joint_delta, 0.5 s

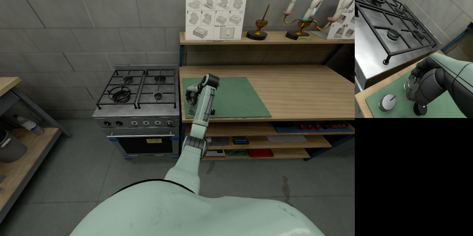R joints 47 44 78 25 -94 -37, 623 -442 924, 0 -1 -100, 100 -5 0, 26, tips 19 33 148, 31 78 150, 8 77 149, -13 49 72. Torso joints 555. Base. Head -29 50. Camera 97 -37 1531, 56 -31 -77, -48 -87 0

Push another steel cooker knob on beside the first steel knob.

R500503504501493503485t503518495i499489497m499492497r500502495 B500500500
